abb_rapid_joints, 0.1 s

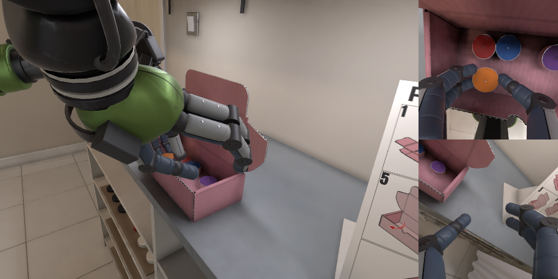R joints 5 -24 137 26 -96 37, 427 -200 173, 75 -5 -66, 44 -71 55, 50, tips 0 -34 145, 12 33 147, -12 33 146. L joints -22 3 97 25 -79 108, 502 39 44, 21 16 -97, 3 -99 -16, 30, tips 0 22 145, 12 -24 147, -12 -27 147. Torso joints 747. Base. Camera 277 -385 313, 56 71 -42, 80 -60 5
T_ROB_R: MoveAbsJ [4.6,-24.2,137.2,25.9,-95.8,37.3], vmax, fine, tool0;
T_ROB_R: g_MoveTo 49.9;
T_ROB_R: Set_thumb [0.0,-34.0,145.2];
T_ROB_R: Set_index [11.5,32.9,146.6];
T_ROB_R: Set_middle [-11.5,33.1,146.2];
T_ROB_L: MoveAbsJ [-21.5,3.0,97.4,24.8,-78.7,107.5], vmax, fine, tool0;
T_ROB_L: g_MoveTo 30.0;
T_ROB_L: Set_thumb [0.0,21.7,145.2];
T_ROB_L: Set_index [11.5,-24.1,146.6];
T_ROB_L: Set_middle [-11.5,-26.8,146.6];
Set_torso [747.2];
Set_base [0.0,0.0,0.0];

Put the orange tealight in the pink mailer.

T_ROB_R: MoveAbsJ [4.7,-24.1,137.2,26.0,-95.8,37.3], vmax, fine, tool0;
T_ROB_R: g_MoveTo 50.1;
T_ROB_R: Set_thumb [0.0,-34.2,145.2];
T_ROB_R: Set_index [11.5,33.0,146.5];
T_ROB_R: Set_middle [-11.5,33.2,146.1];
T_ROB_L: MoveAbsJ [-21.2,2.9,94.3,25.4,-76.0,105.8], vmax, fine, tool0;
T_ROB_L: g_MoveTo 15.2;
T_ROB_L: Set_thumb [0.0,14.3,143.1];
T_ROB_L: Set_index [11.5,-16.8,144.9];
T_ROB_L: Set_middle [-11.5,-19.1,144.7];
Set_base [0.0,-0.1,0.0];
